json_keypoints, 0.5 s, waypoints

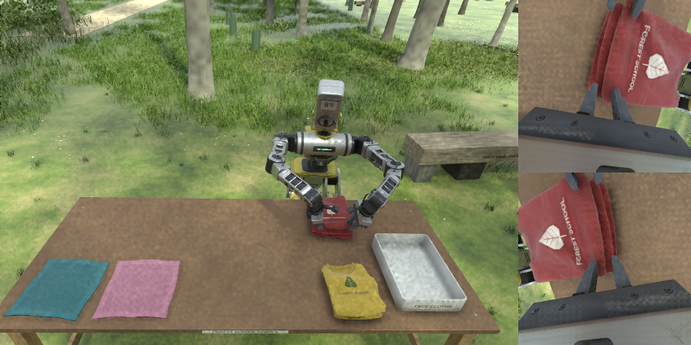R 529 -52 823, -29 29 -91, 96 2 -29, 26. L 528 85 822, -28 -30 -91, -95 -1 30, 26. Base. Camera 1633 -309 1803, -84 -2 -54, -4 100 2
{"right": {"points": [563.7, -87.3, 932.2, 507.3, -52.8, 829.4, 551.6, -52.1, 815.8]}, "left": {"points": [561.3, 120.4, 931.5, 505.8, 84.3, 828.9, 549.3, 84.9, 815.3]}, "base": [0.0, 0.0, 0.000]}

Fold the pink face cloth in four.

{"right": {"points": [566.4, -90.1, 962.8, 524.7, -55.9, 853.1, 570.4, -55.1, 845.7]}, "left": {"points": [564.1, 123.4, 961.8, 523.6, 87.2, 852.4, 568.6, 88.0, 845.0]}, "base": [-0.2, 0.0, 0.000]}
